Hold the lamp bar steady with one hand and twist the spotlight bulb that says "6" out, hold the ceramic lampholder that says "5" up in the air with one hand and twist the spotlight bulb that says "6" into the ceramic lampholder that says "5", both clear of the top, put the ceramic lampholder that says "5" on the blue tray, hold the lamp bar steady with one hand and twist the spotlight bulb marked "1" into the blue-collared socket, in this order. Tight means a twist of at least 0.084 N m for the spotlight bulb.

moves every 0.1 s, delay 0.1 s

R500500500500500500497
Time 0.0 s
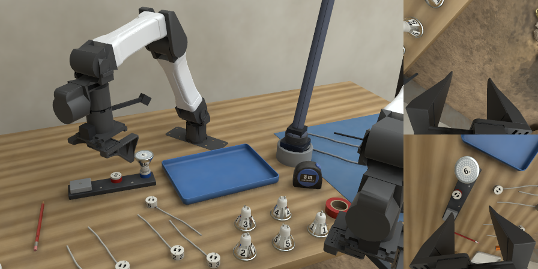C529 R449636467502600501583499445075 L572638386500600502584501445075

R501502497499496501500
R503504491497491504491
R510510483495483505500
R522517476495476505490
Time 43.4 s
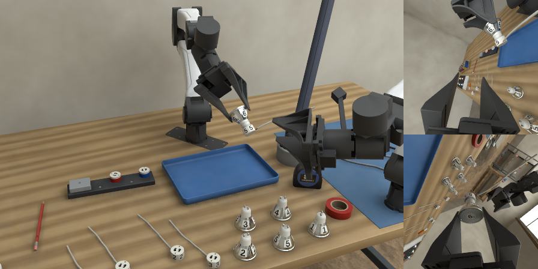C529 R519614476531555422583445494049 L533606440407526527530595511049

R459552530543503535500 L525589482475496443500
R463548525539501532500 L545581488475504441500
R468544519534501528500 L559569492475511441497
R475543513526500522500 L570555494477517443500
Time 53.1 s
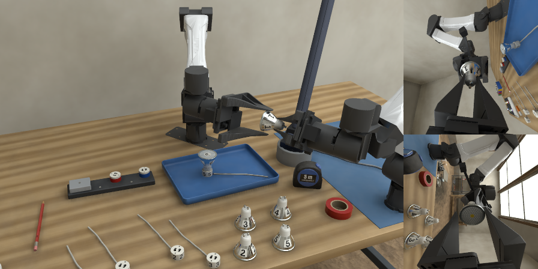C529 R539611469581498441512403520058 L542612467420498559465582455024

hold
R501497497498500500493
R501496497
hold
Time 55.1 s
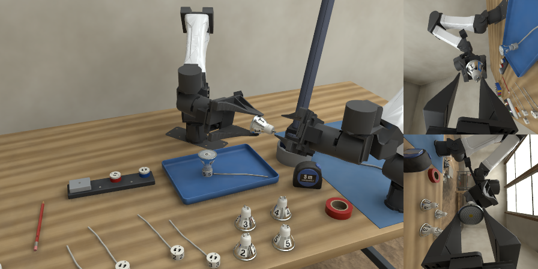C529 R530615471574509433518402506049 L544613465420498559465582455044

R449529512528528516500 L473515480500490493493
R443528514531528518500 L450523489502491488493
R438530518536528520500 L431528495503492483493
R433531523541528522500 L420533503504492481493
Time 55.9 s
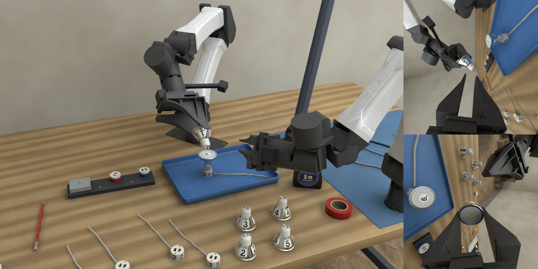C529 R494624475519566427534426442049 L514626464417516553491590458016

R432522539556509516500 L419546508504490475493
R432519532554506512500 L420547508504491474495
R433518524549503509500 L422547509504492475497
R442521517541501505500 L425543509503493478500
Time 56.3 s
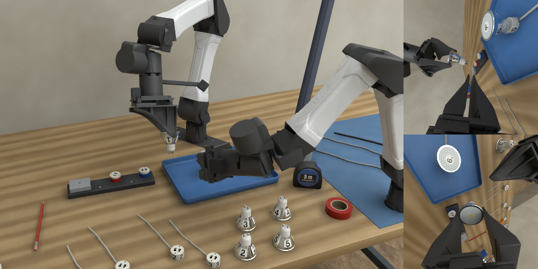C529 R474629480503594465533466412049 L489636467418530549509591460002

R455523513532500503500 L431538508503494481497
R472525514523499501500 L444531507502495485500
R487523515516498499500 L460525505502496489500
R494515513 L477521503
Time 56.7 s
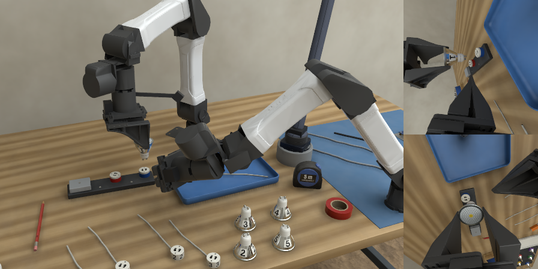C529 R461637481501600494532494405049 L467642469420537547520590462000

hold
R498506507504499500500
hold
hold
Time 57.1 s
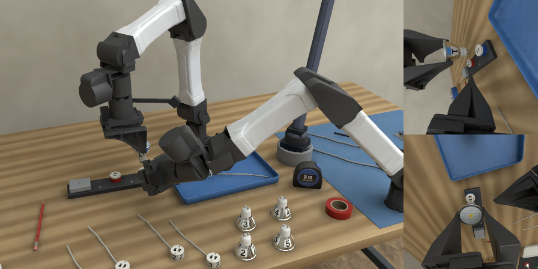C529 R460639483500600498533498406049 L464645469421540546524590463000

hold
hold
R501508502503501500500 L495513504500499496500
R501511499502502501500 L491517508501498495500
R502515499503502501500 L483524512
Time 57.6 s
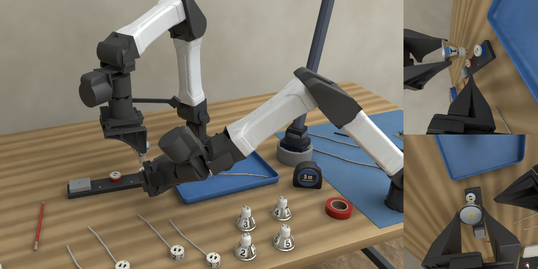C529 R460639483500600498533498406049 L463645469421541546525590463000

R503518500504502501500 L476530517501499495500
R503517500504502501500 L471534520501500496500
R503515500 L469534521
R502512501 L474532518500500497500
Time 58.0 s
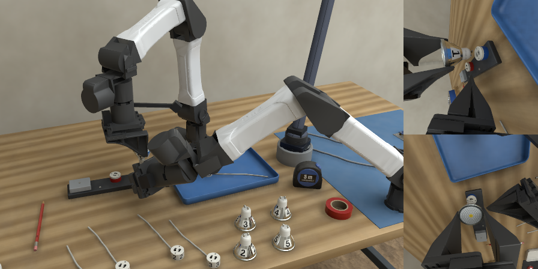C529 R461642483499600500532501405049 L455650474421541546524590463000

L482531514
R500507500502501500500 L494538508500499494500
L504546503500498491500
L510554499499497488500
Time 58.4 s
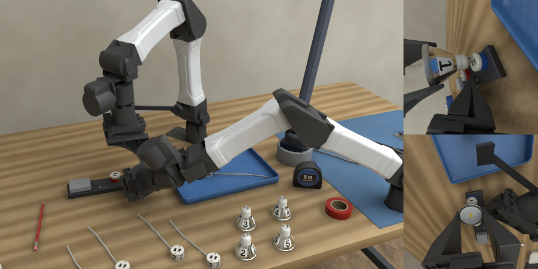C529 R461643483499600501531501405049 L451656478422541547525589463000

L514558497498497486500
L515560496498497485500
L516560495498497484500
L516559495
L516559495
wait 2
R500506500501498501500 L516559496497498484500
R500507500501497501500
R500508499501496501500
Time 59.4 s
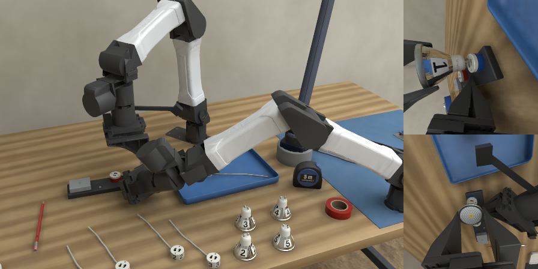C529 R461644483499600501531501405049 L451657477422541547525589463000

R501508500
R501508500
R501509501
hold
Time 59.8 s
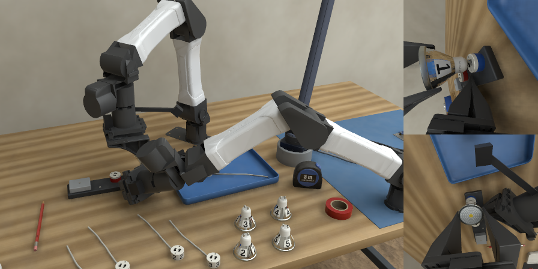C529 R461644482499600500533501406049 L451657477422541547525589463000

R500509502
hold
hold
hold
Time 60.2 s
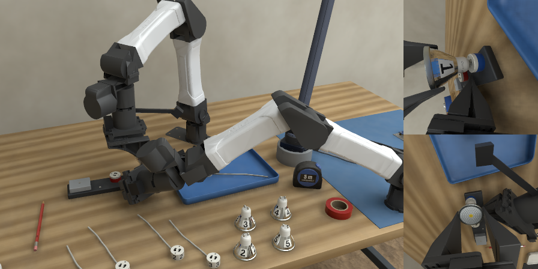C529 R461645482498600500533501406049 L451657477422541547525589463000

R501506502
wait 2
R500508501501501499500
R500510500501503498500
R500512501501504498500
R501513501
R501512501
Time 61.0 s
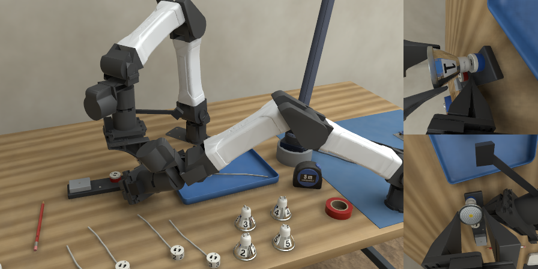C529 R461646482499600500532501405049 L451657477422541547525590463000

hold
hold
R501508500500508499500
R500506499499513500500
R500505498499521500500
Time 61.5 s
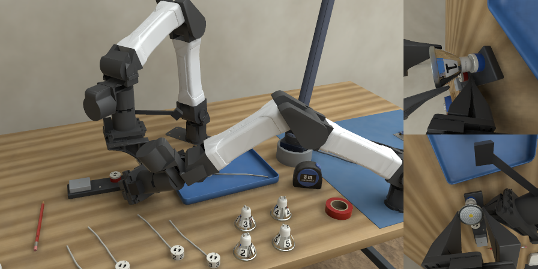C529 R461646482499600500529500404049 L451657477422541547525589463000

R500505498499528500500
R500504498499534500500
R500504498499539500500
R499503497499542500500
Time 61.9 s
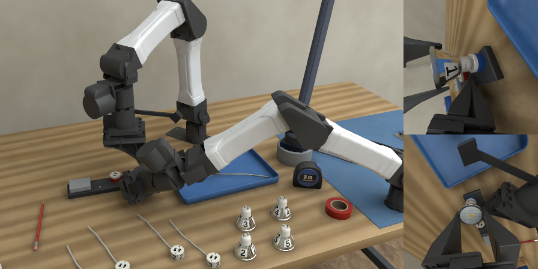C529 R461646482499600500505500400049 L451657477422541547525589463000

R500502497499544499500
R501501499500545499500
R502500501501545498500
R503500502501538498500
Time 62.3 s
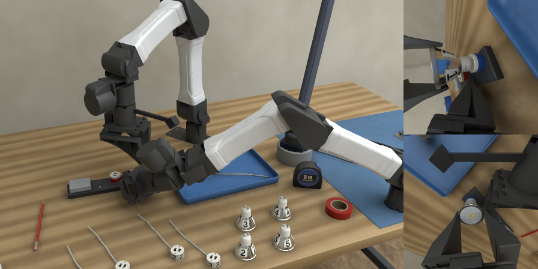C529 R461646482499600500469500405049 L451657477422541547525590463000

R503501502501531498500
R503501502501524498500
R503501503501520498500
R503501503500517498500
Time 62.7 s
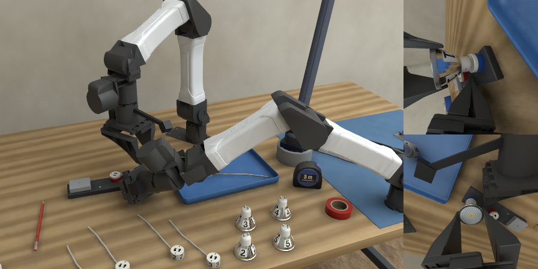C529 R461646482500600500447500415049 L451657477422541547525590463000

R503501503500517498500
R503501504500518498500
R504501505501518498500
R504501505501516498500
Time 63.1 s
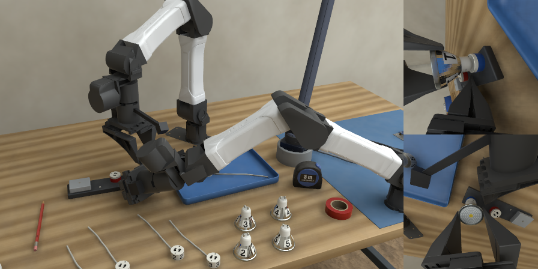C529 R461646482500600500437500422049 L451657477422541547525590463000

hold
R504501505501509498500
hold
R500500500500499500500 L500500500500500500500
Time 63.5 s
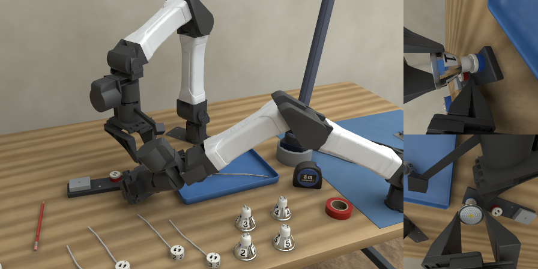C529 R461646482500600500432500427049 L451657477422541547525590463000

hold
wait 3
R501500502501499499523
R503499503 L501502500
R504493505502499498500 L500494500
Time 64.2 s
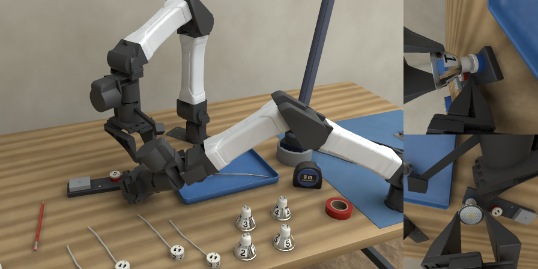C529 R461646482500600500432500427070 L451656478422541547524590463000

R506485507 L499485499500500500500
R506475507502499498500 L499479499
R504465505 L499476499500500501500
R501457501499499501500 L503475497499501501500
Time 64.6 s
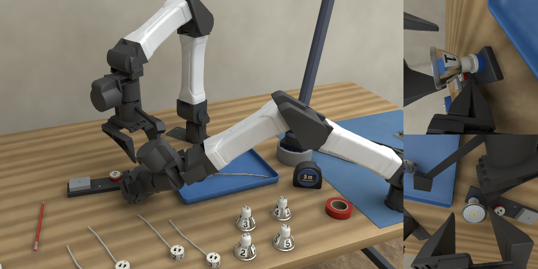C529 R462644484502600502432503427072 L451656477422541547525590463000

R499455499498499502500 L508473493499502502500
R498462498 L513466490499502504500
R498472498 L518459486499502506510
L526456482499501506508
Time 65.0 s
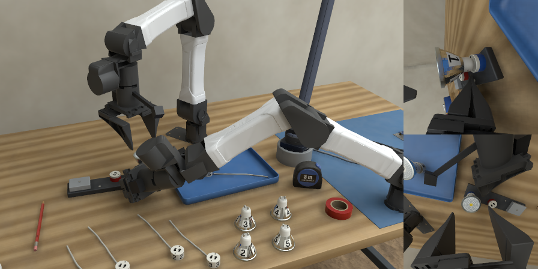C529 R461633482499600500432499427072 L453654476423542547526589463000

L533454480499501506529
L542451484499500505500
R501498502 L550449491499501504540
L554450503500500502531
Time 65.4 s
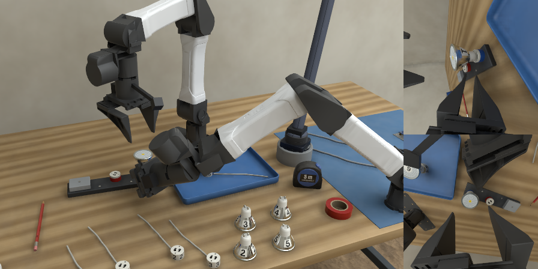C529 R461630482500600500432500426072 L464646471423543546528589463040

L554452513500500500524
L545459515
L534469512
L522481509
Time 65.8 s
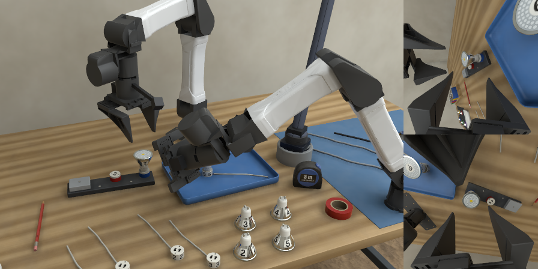C529 R461630482500600500432500427072 L478633473422543546527589463072

hold
hold
hold
L505499501501499498500
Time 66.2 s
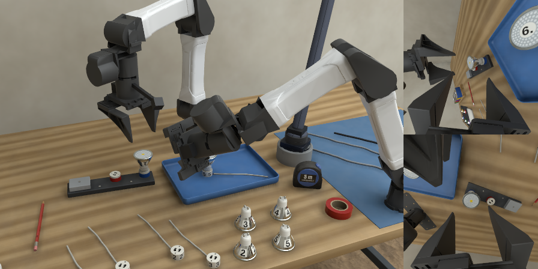C529 R461630482500600500432500427072 L482631474422543546526589463072

hold
hold
hold
hold
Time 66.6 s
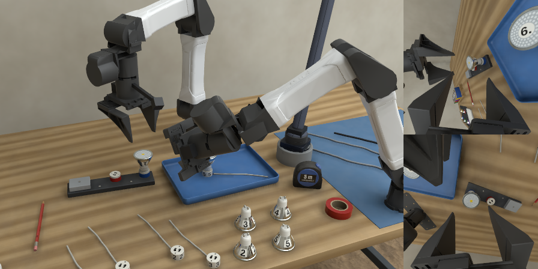C529 R461630482500600500432500427072 L482631474422543546527589463072

hold
hold
hold
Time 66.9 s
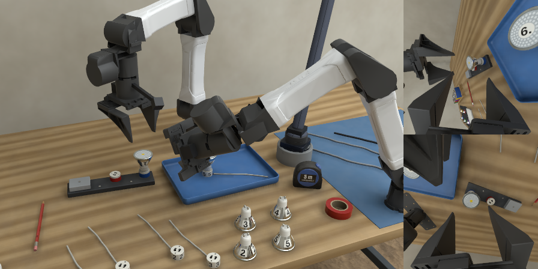C529 R461630482500600500432500427072 L482631474422543546527589463072

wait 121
L503497501
done
